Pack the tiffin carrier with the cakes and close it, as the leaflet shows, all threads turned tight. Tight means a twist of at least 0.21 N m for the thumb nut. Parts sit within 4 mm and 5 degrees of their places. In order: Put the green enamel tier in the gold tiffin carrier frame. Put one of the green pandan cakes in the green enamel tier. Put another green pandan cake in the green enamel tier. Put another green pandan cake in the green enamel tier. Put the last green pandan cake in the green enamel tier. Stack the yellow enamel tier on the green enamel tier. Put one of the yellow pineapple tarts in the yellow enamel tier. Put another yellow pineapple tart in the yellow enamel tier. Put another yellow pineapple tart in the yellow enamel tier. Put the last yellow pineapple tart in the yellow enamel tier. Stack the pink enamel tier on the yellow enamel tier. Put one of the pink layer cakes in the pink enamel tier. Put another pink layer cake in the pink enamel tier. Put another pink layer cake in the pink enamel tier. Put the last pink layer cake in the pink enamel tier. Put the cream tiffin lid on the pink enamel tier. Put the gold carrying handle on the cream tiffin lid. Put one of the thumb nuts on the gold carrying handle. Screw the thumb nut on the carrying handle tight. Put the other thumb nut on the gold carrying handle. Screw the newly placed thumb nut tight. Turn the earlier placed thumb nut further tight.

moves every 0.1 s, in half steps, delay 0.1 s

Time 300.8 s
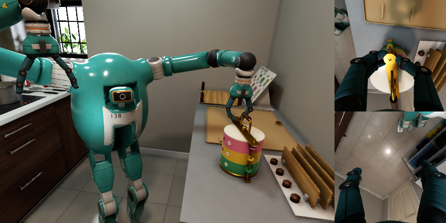C519 R411536405500600501582500557126t500425646i512574647m488574647e343510406 L577578457500600500598500478017t500518645i512485646m488484646e563526530

L497498501500598500500t500487495
L499498502500596500500m500508497e499498502
L499498502498590499500t500488496i500506498
L499498502500556500500
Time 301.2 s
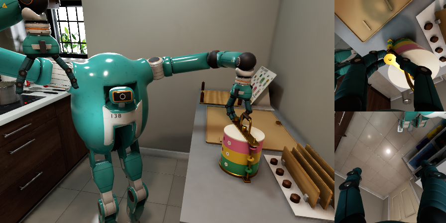C519 R411536405500600501582500557126t500425646i512574647m488574647e343510406 L577578457500600500558500418018t500519645i512485646m488483646e563527530

L499498502500520500500
hold
Lt500489496i500505498m500507498
Lt500492497i500504498m500505498
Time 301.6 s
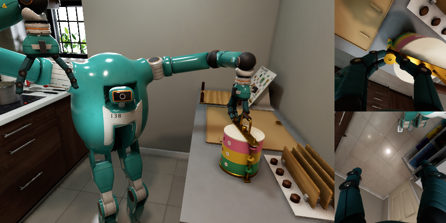C519 R411536405500600501582500557126t500425646i512574647m488574647e343510406 L577578457500600500535500406018t500519645i512485646m488483646e563527530

L499498502500496500500t500497499i500501499m500502499
L499498502500490500500t500501500i500499500m500499500
L499498502500478500500t500502500i500498500m500498500
L500498500500462500500t500503500i500497500m500497500
L500500500502434501500t500503500i500496500m500496500
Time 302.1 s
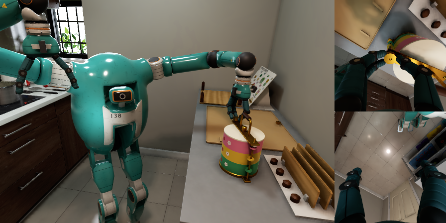C519 R411536405500600501582500557126t500425646i512574647m488574647e343510407 L577578457500600499543499410021t500521646i512483646m488482646e563527530

L500502500502408501500
L500500500500396500500i500497500
L500500500500394500500m500498500
L500500500500394500500i500498501e499490502
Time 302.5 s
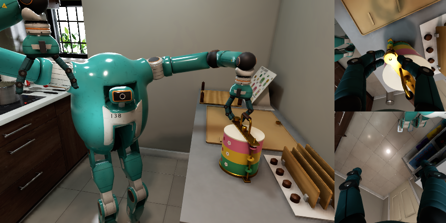C519 R411537405500600501582500557126t500425646i512574647m488574647e343510406 L577578457500600500588500452028t500524646i512480646m488479646e563527530

L500500500500392500500i500498501
L500500500500394500500m500499500
L502498501500392500500i500499500
L502500501500392500500
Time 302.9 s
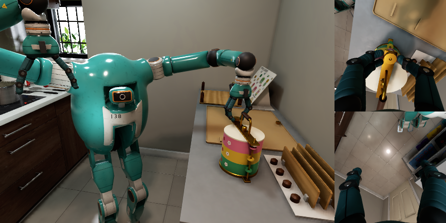C519 R411536405500600501582500557126t500425646i512574647m488574647e343511406 L577578457500600500595500530030t500524646i512477647m488477646e563525530

L500500500500402500500
L500500500500440500500
L500498500499478502500
hold
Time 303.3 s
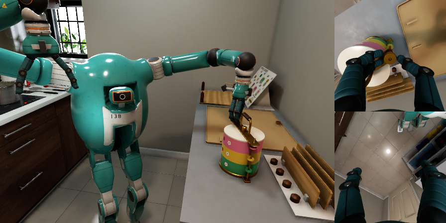C519 R410536405500600501582500557126t500425646i512574647m488574647e343510406 L577578457500600500556500583030t500524646i512477646m488477646e563525530

L500500500500500500500
hold
Lt500495500i500504500m500504500
hold
Lt500495500i500505500m500504500
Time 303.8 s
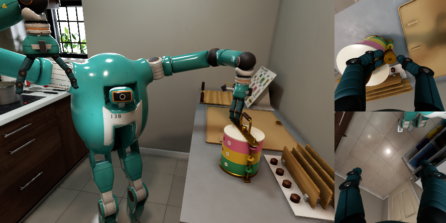C519 R411536405500600501582500557126t500425646i512574647m488574647e343510406 L577578457500600499555500584029t500523646i512477646m488477646e563525530

Lt500498499i500501500m500499500
L500500500t500492497i500504499m500504499
Lt500484493i500510496m500510496
Lt500477489i500516494m500517494
